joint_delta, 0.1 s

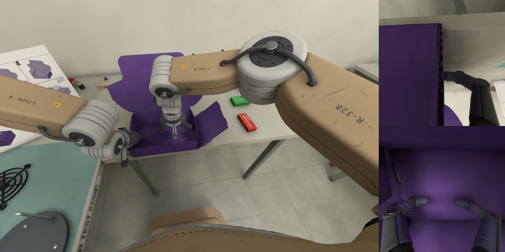R joints 102 -16 -114 60 -69 11 80, 453 -2 802, 16 1 -99, 2 100 1, 44, tips 0 -30 130, 0 30 130. L joints 105 13 -120 119 -71 -42 107, 453 159 819, 64 -1 -77, 1 100 -1, 5, tips 0 10 128, 0 -12 128. Torso joints 410. Base. Head -9 50. Camera 103 -10 1274, 63 -10 -77, -15 -99 0

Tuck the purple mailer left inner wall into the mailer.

R490499494496508495499505t500498503i500503503 L494499497492506497491495t500493497i500508497 T499 E501500
